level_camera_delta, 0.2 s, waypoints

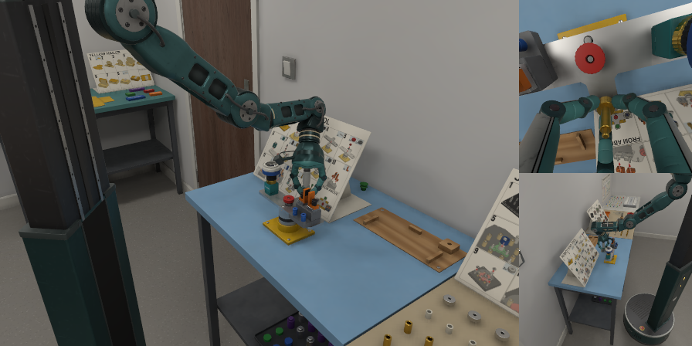R 132 572 1041, 0 100 0, 18 0 98, 20, tips 0 -18 152, 16 9 153, -16 9 152. Base. Camera 1529, -1 44 90, 100 2 0

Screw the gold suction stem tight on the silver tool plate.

R501500500501500500485t500506497i490494495m509495495 B500500500
